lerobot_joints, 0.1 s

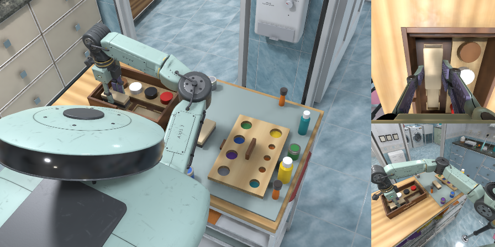R joints -3 103 -82 85 -77 99 -1, 608 407 64, 0 0 -100, 100 2 0, 38. Torso joints 619. Base. Camera -87 -342 997, 55 36 -75, 48 -88 -8
{"j1.pos": -2.9, "j2.pos": 103.2, "j3.pos": -81.7, "j4.pos": 85.0, "j5.pos": -77.4, "j6.pos": 99.2, "j7.pos": -1.1, "grip.pos": 32, "t1.pos": 618.9, "forward.pos": 0.0, "left.pos": 0.0, "turn_left.pos": 0.0}

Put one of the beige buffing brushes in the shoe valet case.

{"j1.pos": -2.7, "j2.pos": 102.5, "j3.pos": -82.3, "j4.pos": 85.6, "j5.pos": -78.0, "j6.pos": 98.4, "j7.pos": -0.9, "grip.pos": 0, "t1.pos": 618.9, "forward.pos": -0.2, "left.pos": -0.1, "turn_left.pos": 0.0}
